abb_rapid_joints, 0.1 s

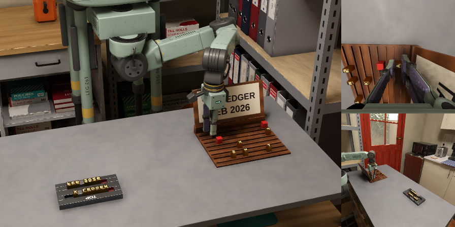R joints -92 100 74 124 72 97 57, 560 176 39, 0 0 -100, -100 3 0, 16. Torso joints 598. Base. Camera 1943 -467 998, -81 29 -51, 34 94 0
MoveAbsJ [-91.7,100.2,74.0,124.1,72.3,97.1,56.8], vmax, fine, tool0;
g_MoveTo 16.3;
Set_torso [598.0];
Set_base [0.0,0.0,0.0];

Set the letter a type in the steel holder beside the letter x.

MoveAbsJ [-91.7,100.5,73.5,123.9,71.8,97.5,56.9], vmax, fine, tool0;
g_MoveTo 12.4;
